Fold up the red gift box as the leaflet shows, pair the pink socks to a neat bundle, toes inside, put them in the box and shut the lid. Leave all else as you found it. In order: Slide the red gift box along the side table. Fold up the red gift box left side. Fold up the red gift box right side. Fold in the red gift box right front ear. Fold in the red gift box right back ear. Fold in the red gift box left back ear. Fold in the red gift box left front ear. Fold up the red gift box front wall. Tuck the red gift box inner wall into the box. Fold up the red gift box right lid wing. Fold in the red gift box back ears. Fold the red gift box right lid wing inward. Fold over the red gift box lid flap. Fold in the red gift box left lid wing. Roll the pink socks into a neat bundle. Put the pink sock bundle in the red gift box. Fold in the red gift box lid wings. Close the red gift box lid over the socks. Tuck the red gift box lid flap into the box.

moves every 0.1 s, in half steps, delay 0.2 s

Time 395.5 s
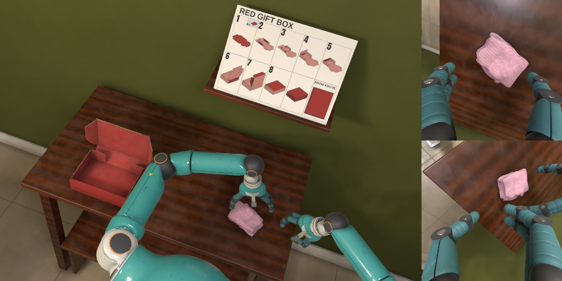C548 R613829447468587538445450567042t500470646i512529647m488529647e659780355 L584839474517599499401517500125t500572646i512429647m488430647e500798482

L496500507500464506500e507484496
L496500505498464506500
L496502505498464506500
L496506505496466505500
L498506506496466505500
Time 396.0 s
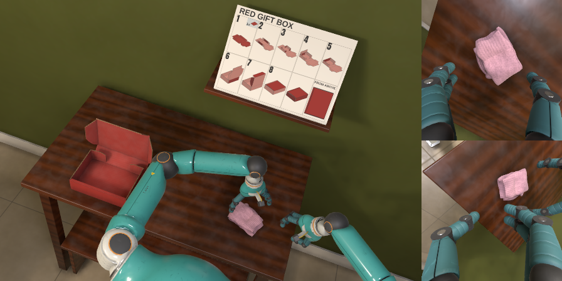C548 R613829447468587538445450567042t500470646i512529647m488529647e659780355 L583839475511599503405512470125t500571646i512429647m488430647e502795481

L498506506496464505500
L499508504496464505500
L497510503496464505500
L497510503498464506500
L499510504498464506500
